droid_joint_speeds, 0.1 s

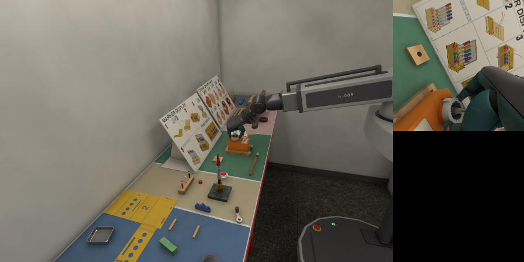R joints 5 78 39 -15 -37 -9, 672 -90 889, 4 -35 -93, 99 11 1, 16, tips 15 20 122, 15 69 123, 7 32 70, -8 28 65, -17 31 57. Torso joints 691. Base. Camera 506 902 1413, 32 -84 -43, -95 -31 -9

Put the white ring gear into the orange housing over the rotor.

[0.00, -0.02, 0.004, -0.01, 0.02, 0.01, 0.99, 0.000, 0.000, 0.000, 0.000, 0.000, 0.000, 0.000, 0.000, 0.000, 0.000, 0.000, 0.000, 0.000, 0.000, 0.000, 0.000, 0.000, 0.000, 0.00]
